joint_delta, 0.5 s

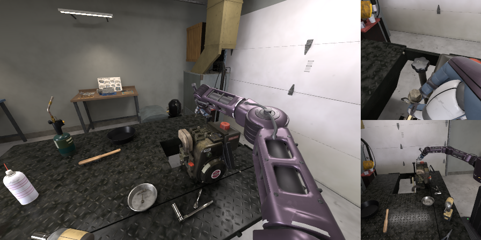R joints 117 51 -118 57 -109 64 -57, 651 -486 407, 69 10 -72, -8 -97 -21, 0, tips 13 32 104, 14 48 106, 6 37 56, -8 34 50, -18 34 46. Torso joints 755. Base. Head -32 26. Camera 130 -52 683, 77 -47 -44, -53 -85 0

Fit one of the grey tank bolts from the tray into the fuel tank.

R452556466501399385442500t501506498i501494498m500500500l501500499 B500500500
